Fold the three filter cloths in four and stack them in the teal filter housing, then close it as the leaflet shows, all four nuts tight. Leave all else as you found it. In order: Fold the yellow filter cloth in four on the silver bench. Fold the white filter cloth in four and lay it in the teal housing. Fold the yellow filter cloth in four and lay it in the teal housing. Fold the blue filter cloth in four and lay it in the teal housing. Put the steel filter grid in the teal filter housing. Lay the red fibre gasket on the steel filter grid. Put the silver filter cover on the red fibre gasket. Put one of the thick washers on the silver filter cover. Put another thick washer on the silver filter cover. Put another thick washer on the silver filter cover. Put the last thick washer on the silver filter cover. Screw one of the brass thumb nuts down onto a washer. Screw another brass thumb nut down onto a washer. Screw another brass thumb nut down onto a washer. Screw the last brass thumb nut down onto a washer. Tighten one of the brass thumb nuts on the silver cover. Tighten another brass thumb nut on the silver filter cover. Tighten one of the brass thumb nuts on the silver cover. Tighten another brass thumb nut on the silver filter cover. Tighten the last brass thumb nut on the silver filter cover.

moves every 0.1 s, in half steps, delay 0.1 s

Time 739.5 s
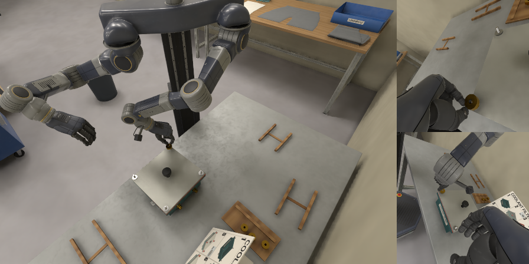C550 R382650376499600500600501494040t515519624i521574626m504574625r487575622l472576609e359627443 L451699401500600501400500490000t514453622i515435625m506455562r489457556l478458551e492620393

Lt501501500i500501500
L500498500t500504501i500498500
Lt500506501i500496500
Lt500506501i500495500
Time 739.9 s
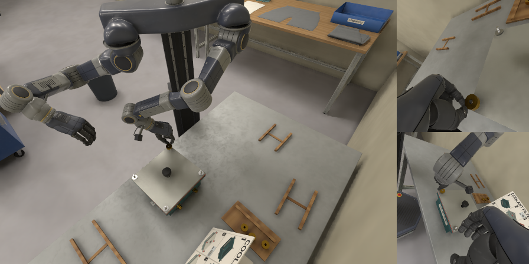C550 R382650376499600500600501494040t515519624i521574626m504574625r487575622l472576609e359627443 L451699402500600501400500491000t514451621i515435625m506455562r489457556l478458551e492620393

Lt501509501i500494500m500500501r500500501l500500501
Lt501519502i500490501m500501505r500501504l501502503
Lt501518502i500494501m500502507l501503504
Lt501514501i500499500m500502507r500502506l500501504
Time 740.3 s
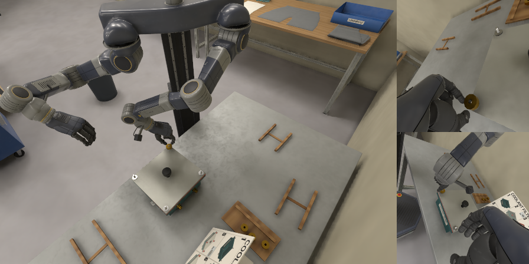C550 R382650375499600500600501494040t515519624i521574626m504574625r487575622l472576609e359627443 L451699401500600501400500491003t514459622i515429625m506455563r490457556l478458551e492620393

Lt500507501i499504500m500500506r500500504l500500502
Li499505500m500500505r500500503l501500502
Li500503500r500500502l501500502
Lr500500502
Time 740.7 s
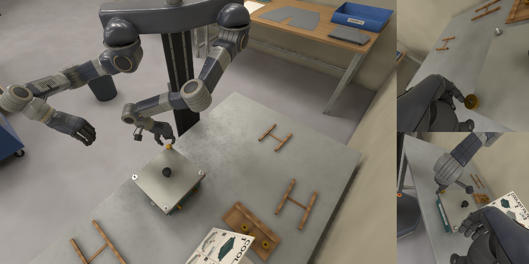C550 R382650376499600500600501494040t515519624i521574626m504574625r487575622l472576609e359627443 L451699401500600501400500491020t515477624i515427625m506457572r490459563l478460556e492620393

Lr500500502l500500502
hold
L502500502500494500500r500501501
L504500498500480500500l501500501
L508498496500468500500
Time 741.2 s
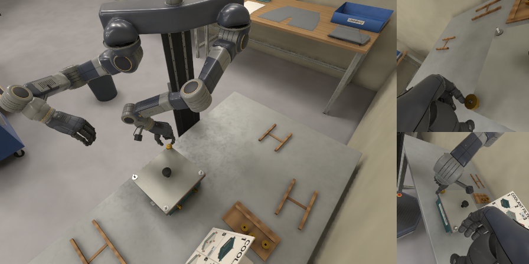C550 R382650376499600500600501494040t515519624i521574626m504574625r487575622l472576609e359627443 L451699401500600501401500489020t515477625i515429625m506457574r490459566l478461559e492620393

L508498496500462500500
L506500498500460500500
L506500498500462500500
L506498500500466500500
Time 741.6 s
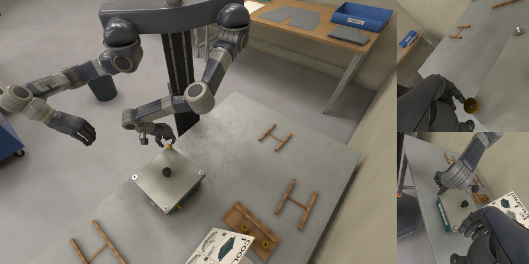C550 R382650375499600500600501494040t515519624i521574626m504574625r487575622l472576609e359627443 L452699400500600501406500466020t515477625i515429625m506457574r490460566l479461559e496622392

L506498500
L504500500500494500500
L502500502
hold
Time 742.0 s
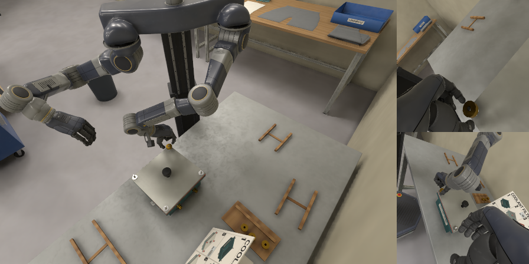C550 R382650375499600500600501494040t515519624i521574626m504574625r487575622l472576609e359627443 L453699399500600501414501449020t515477625i515429625m506457574r490460566l479461559e498624391

L502498502
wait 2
Lt501497500i500501500
Lt501494500i500504500
hold
Lt500495500i500504500
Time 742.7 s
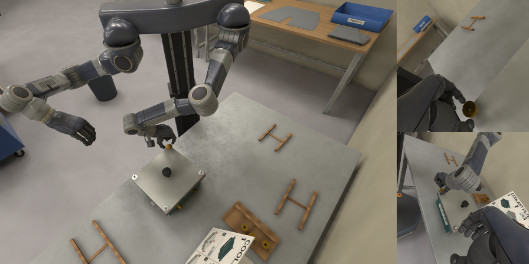C550 R382650375499600500600501494040t515519624i521574626m504574625r487575622l472576609e359627443 L453699399500600502414501449017t515475625i515430625m506457574r490460566l479461559e499624391

Lt500495500i500504500
Lt500500499i500504500
Lt500501499i500504500
Li500504500
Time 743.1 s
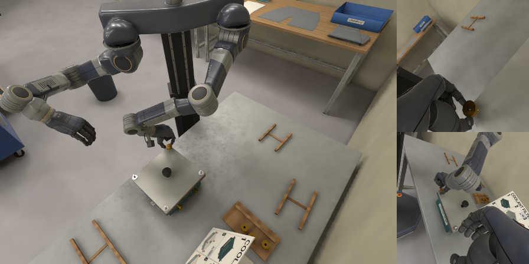C550 R382650375499600500600501494040t515519624i521574626m504574625r487575622l472576609e359627443 L453699399500600502414501449011t515471625i515434625m506457574r490460566l479461559e499624391

Lt500495499i500503499
Lt500492499i500505498m500500498r500500497l500500498
Lm500500497
Lm500500497r500500497l500500497
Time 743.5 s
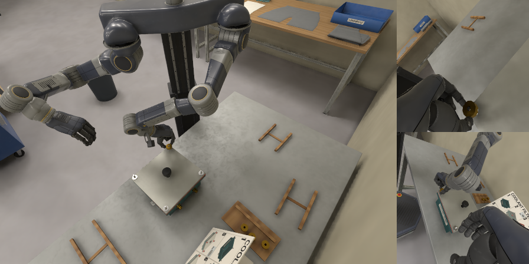C550 R382650376499600500600501494040t515519624i521574626m504574625r487575622l472576609e359627443 L453699399500600502414501449010t515471624i515436625m506457573r490460564l479461558e499624391

Li501504499m500500497r500500497
Lm500500497l501499498
Lt501493499i501505499m500500497r500500497l501499498
Lm500500497r500499498l500499498
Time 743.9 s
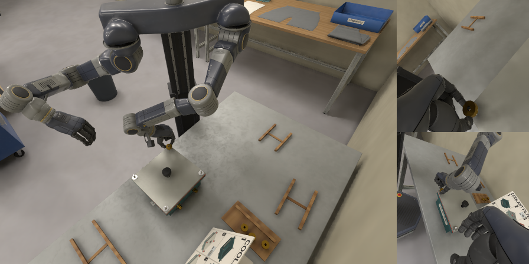C550 R382650375499600500600501494040t515519624i521574626m504574625r487575622l472576609e359627443 L453699399500600502414501449009t515471624i516436625m506457569r490460561l479460555e499624391

Lt501493498m500500497r500499498l500500498
Lr500499498l500499498
Lt501493498i501506498m500499498r500499498
Lt501492498m500499498
Lr500499499l500500499
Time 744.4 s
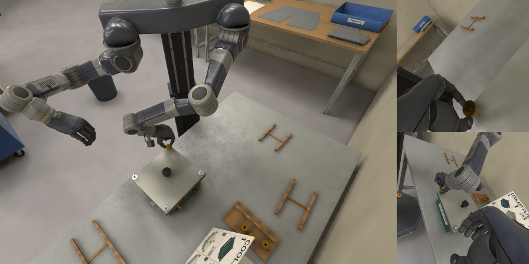C550 R382650375499600500600501494040t515519624i521574626m504574625r487575622l472576609e359627443 L453699399500600502414501449009t515470624i516436625m507456565r490458558l478459552e499624391

Li501507498r500499499
L502500502500508500500m500500499r500499498l500500499
L504500502500528500500t501491498
L502498502500544500500
L502498502500546500500i501508498m500499499
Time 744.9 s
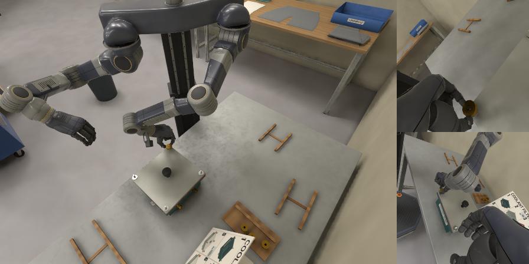C550 R382650375499600500600501494040t515519624i521574626m504574625r487575622l472576609e359627443 L453699399500600502410501457009t515470624i515436625m507456563r490457556l478459551e498623391

L502498500498526500500t499490497i501510498
L502498498498508500500t500490497i502511497
Li502511497
Lt503492498i502512496
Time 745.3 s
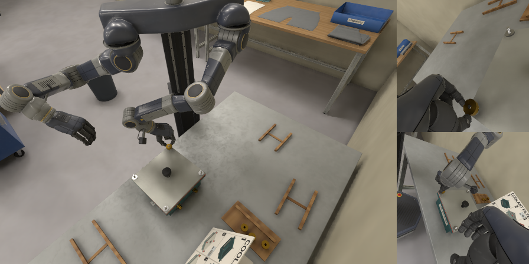C550 R382650376499600500600501494040t515519624i521574626m504574625r487575622l472576609e359627443 L453699400501600502403501477005t514466623i515437625m507455562r490457556l478459551e495622392

L502500500500500500500t502495499i501508498
Lt500499500i500502500
Lt500501500i500498500
Lt500503500i500497500
Lt501504500i500496500
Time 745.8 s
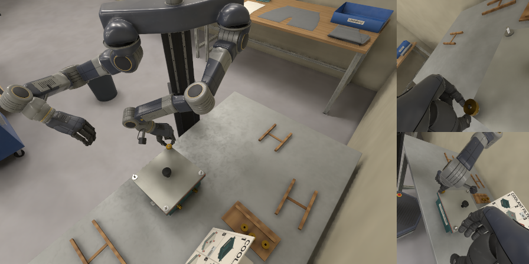C550 R382650376499600500600501494040t515519624i521574626m504574625r487575622l472576609e359627443 L453699400501600502403501478006t513466623i515437625m507455562r490457556l478459551e495622392

Lt501507500i500495500m500500501r500500501l500500501
Lt502508501i500494500m500501505r500500503
L500498504t501507501i500497500m500502507r500501503l501502505
Lt501504501m500502508r500502507l500501503
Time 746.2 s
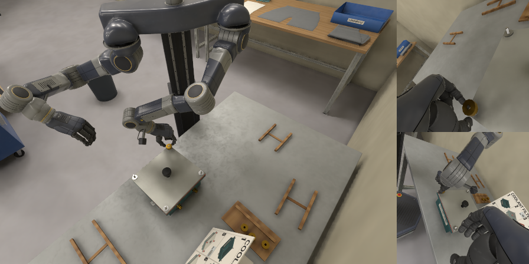C550 R382650375499600500600501494040t515519624i521574626m504574625r487575622l472576609e359627443 L453699400501600502403501477016t514473624i515431625m507455564r490458557l478458552e495622392

Lm500500506l501503504
Lm500500504r500500504l501502503
Lr500500502l501501503
Lm500500502r500500502
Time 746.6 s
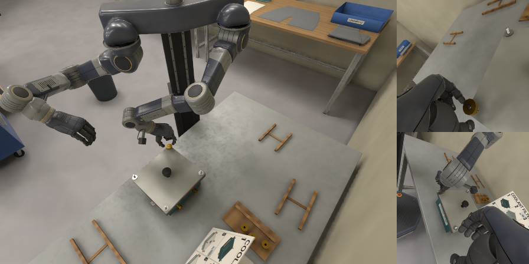C550 R382650376499600500600501494040t515519624i521574626m504574625r487575622l472576609e359627443 L453699400501600502403501477020t515477624i515429625m507457572r490460564l479461556e495622392

hold
Ll500499501
L502500502500492500500
L502500502500470500500
L502498500500448500500
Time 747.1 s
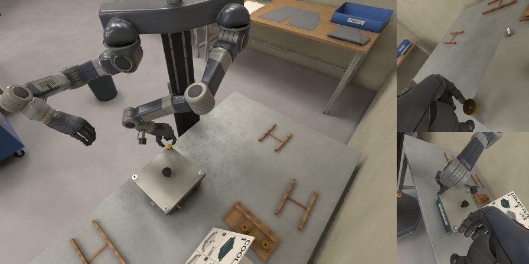C550 R382650376499600500600501494040t515519624i521574626m504574625r487575622l472576609e359627443 L453699400501600502403501475020t515477624i515429625m507457574r490459566l479461559e495623392

L502498500500440500500
L504500500500440500500
L504500500500440500500
L504498502500440500500
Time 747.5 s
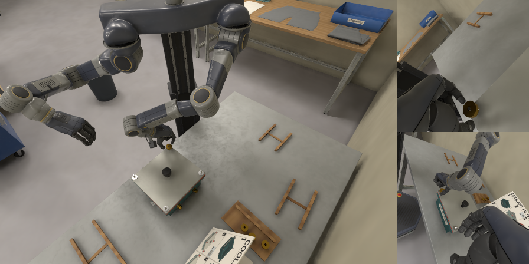C550 R382650375499600500600501494040t515519624i521574626m504574625r487575622l472576609e359627443 L453699399500600502418501442020t515477624i515429625m507457574r490459566l479461559e501627391

L502498502500440502500
L502500502500440502500
L502500502500448500500
L502498502500470500500
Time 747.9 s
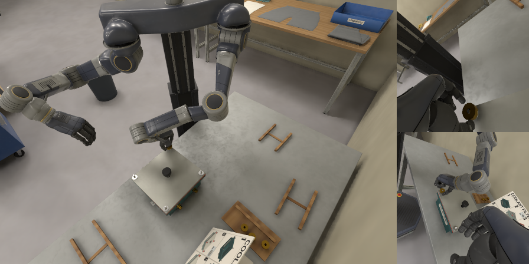C550 R382650376499600500600501494040t515519624i521574626m504574625r487575622l472576609e359627443 L453699399499600502458501409020t515478625i515429625m507457574r490459566l479461559e511631389

hold
hold
L500500504
hold
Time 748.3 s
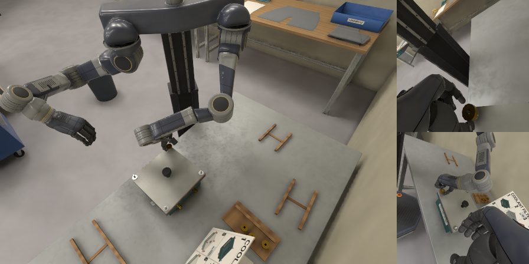C550 R382650375499600500600501494040t515519624i521574626m504574625r487575622l472576609e359627443 L453699399498600502470501404020t514478625i515429625m507457574r490459566l479461559e514633389

Lt501499499
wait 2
Lt501498500
hold
Lt500501500i500504500
Lt500501500
